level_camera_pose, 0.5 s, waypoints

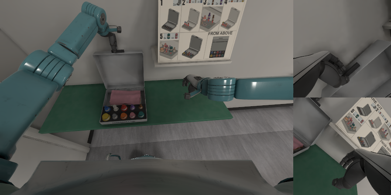R 211 398 341, -1 98 20, -1 -20 98, 49, tips 15 15 125, 21 79 125, 4 79 125. L -198 313 599, 0 100 3, 8 3 -100, 18, tips 15 -30 124, 21 -63 125, 4 -63 125. Base. Camera 662, 0 81 59, 100 0 0
R553600335499598520499480598049t500500500i500500500m500500500 L451578400500600503508503400018t500500500i500500500m500500500 B500500500

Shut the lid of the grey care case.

R553600335500598520499480598049 L450580400500600504508504400018t500501500i500500499m500499500 B500499500
